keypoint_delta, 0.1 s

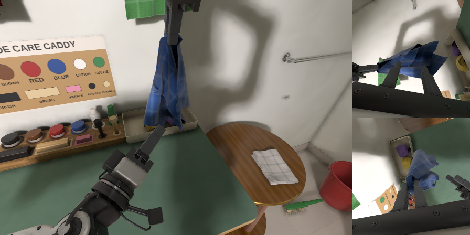R -11 77 392, -12 93 35, 31 37 -88, 13. L -48 261 278, 44 -14 89, -45 83 35, 44. Base. Head -10 37. Camera 1265, 0 60 80, 100 0 0

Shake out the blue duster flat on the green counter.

R497498501501502496499498504 L509503500482485506496496501 B500500500 E500500
